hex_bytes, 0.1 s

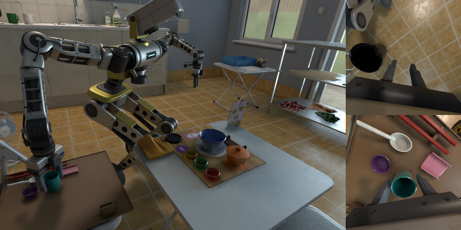R -405 535 573, 0 100 0, 25 0 97, 68. L 180 414 1438, 0 100 0, 36 0 93, 36. Base. Camera 1012, 2 41 91, 100 -4 0

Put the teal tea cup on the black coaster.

800800800800800800BEB800800800800800800AC5800800800
